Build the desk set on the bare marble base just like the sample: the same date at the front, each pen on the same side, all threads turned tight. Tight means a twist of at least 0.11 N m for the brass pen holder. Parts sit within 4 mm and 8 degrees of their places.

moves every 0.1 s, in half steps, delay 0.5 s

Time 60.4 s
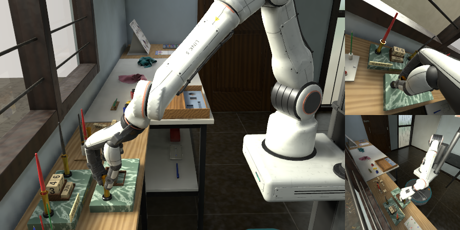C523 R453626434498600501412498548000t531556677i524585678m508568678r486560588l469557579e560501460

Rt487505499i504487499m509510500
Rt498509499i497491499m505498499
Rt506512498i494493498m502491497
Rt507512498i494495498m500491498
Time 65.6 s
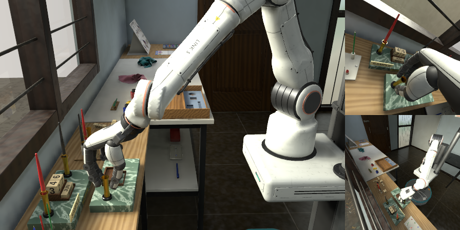C523 R453626434498600501410498543025t521543677i534590678m509590678r486559592l470555584e561500461

R500492504500486500500
hold
hold
R502498502498500500500t500504500i500496500m500497500
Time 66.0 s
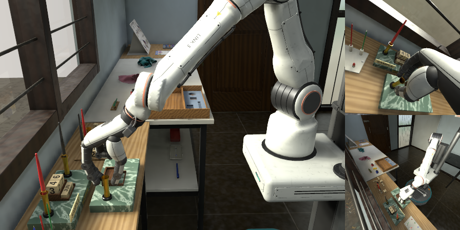C523 R453624434499600501403499523027t521542677i534590678m509590678r486558593l470555584e563499464

Rt500506500i500494500m500496500
Ri500494500m500496500
Rt500505500i500494500m500495500
Rt500505500
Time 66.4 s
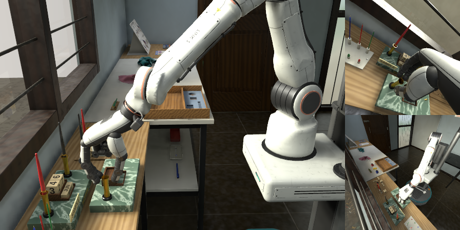C523 R453622434500600501401500511027t521542677i534590678m509590678r486557594l470555584e565498466

Rt500505500i500499499m500495500
Rt501508498i499494498m500497499
Rt502520493i497488496m499492496r500500496l500501497
Rt503529488i497483494m499487493l501500496
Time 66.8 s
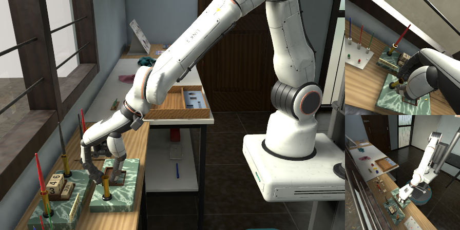C523 R453622434500600501401500511017t521547677i534585679m509587678r486557594l470555584e565498466

Rt502523491i497486495m500490495r500500496l501501496
Rt502523491i497486495m500489495r500500496l501501496
Rt502523492r499500496
Rr499501496l500501497
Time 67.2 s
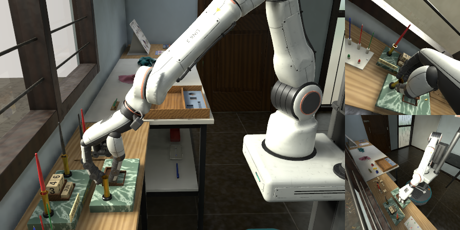C523 R453622434500600501401500511012t521550677i534583678m509584678r486557594l470555584e565498466

Rr500501496l500501497
hold
Rr500501496l500501497
hold
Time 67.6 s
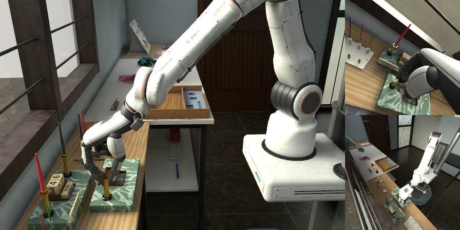C523 R453623434500600501401500511009t521552676i534581678m509583677r486558588l470557579e565498466

R502494502
R502492502r499502498l500501499
hold
Rt503525491i497486495
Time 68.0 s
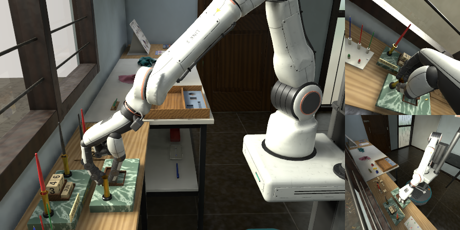C523 R453623434500600501401500511009t521551676i534581678m509582677r486558583l470558575e565498466

Rt503529489i497484494m499487494
Rt504533486i496482493m499485493
R502492500500506500500
R502492500500518500500
R502492500500524500500
R502492500500526500500
R500492500500526500500
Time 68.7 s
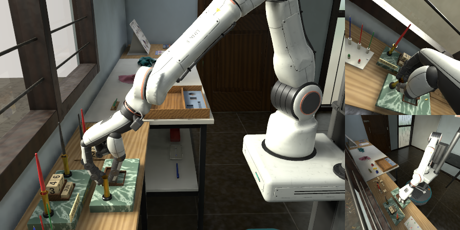C523 R453623434500600501401500511009t521552676i535581678m509582677r485560580l469560573e565498466

R500492500502526500500
R502492500502524500500
R502492502500524500500t508532487m499483492
R502492502500526500500
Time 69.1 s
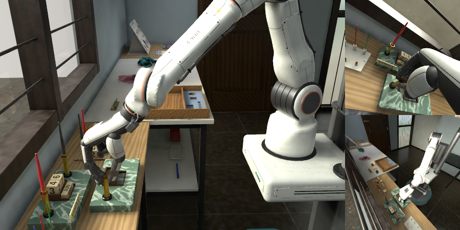C523 R453623434500600500403500522008t520552676i535580678m509583677r485560579l469560573e564498465

R502492502500526498500
R502492502500526498500t510532487
R502492502500526500500
R502492502500526500500
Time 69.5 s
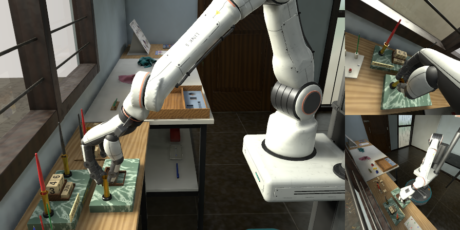C523 R453623434500600501409500540007t518553676i534579678m509583678r485560579l469560572e562500462

R502492502502526498500t512532487
R502492502500526498500
R502492502500526500500
R502492502500526500500
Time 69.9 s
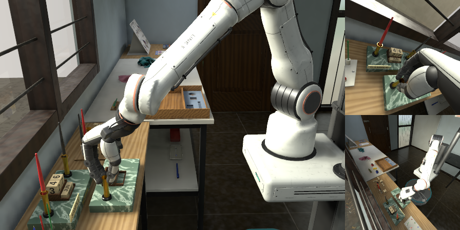C523 R452623433500600500418500557007t517553675i535579678m508583678r485560579l469560572e559501459

R502492502500526498500
R502492502500518498500t514531487i495483493m500482491
hold
hold
